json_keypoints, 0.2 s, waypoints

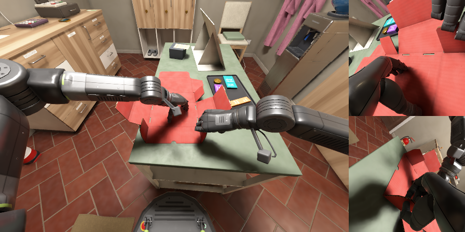R 405 -114 50, 37 11 -92, 0 99 12, 0, tips 18 36 106, 19 52 107, 6 43 74, -10 40 66, -21 39 59. L 513 -15 16, 2 -2 -100, -67 74 -3, 91, tips 15 7 124, 21 -100 126, 4 -99 126, -12 -101 121, -28 -100 105. Base. Head 0 41. Camera 164 0 442, 62 0 -78, 1 -100 0
{"right": {"points": [360.4, -127.6, 161.0, 405.1, -124.3, 49.3, 405.1, -104.4, 51.6], "thumb": [17.5, 35.6, 105.8], "index": [19.2, 52.0, 107.0], "middle": [6.5, 43.5, 74.0], "ring": [-9.8, 40.1, 65.7], "little": [-21.4, 39.2, 59.2]}, "left": {"points": [510.4, -13.0, 136.3, 476.1, 26.1, 14.7, 550.7, -56.4, 18.0], "thumb": [14.8, 7.0, 123.8], "index": [21.2, -99.6, 125.7], "middle": [4.0, -99.0, 126.0], "ring": [-12.2, -100.5, 121.5], "little": [-28.3, -100.0, 104.6]}, "base": [0.0, 0.0, 0.000], "head": [0.005, 0.716]}

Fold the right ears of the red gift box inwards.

{"right": {"points": [362.1, -127.4, 161.1, 406.6, -123.9, 49.2, 406.6, -104.1, 51.6], "thumb": [18.5, 44.1, 101.2], "index": [20.4, 45.9, 102.6], "middle": [6.4, 43.5, 71.5], "ring": [-9.8, 40.2, 63.1], "little": [-20.8, 39.2, 56.6]}, "left": {"points": [512.6, -13.2, 123.4, 480.0, 23.1, 3.6, 544.8, -48.6, 3.2], "thumb": [15.0, -0.4, 125.2], "index": [21.4, -100.0, 125.8], "middle": [3.3, -101.8, 127.5], "ring": [-12.3, -101.3, 121.7], "little": [-28.2, -100.3, 105.0]}, "base": [0.0, 0.2, 0.000], "head": [0.003, 0.717]}
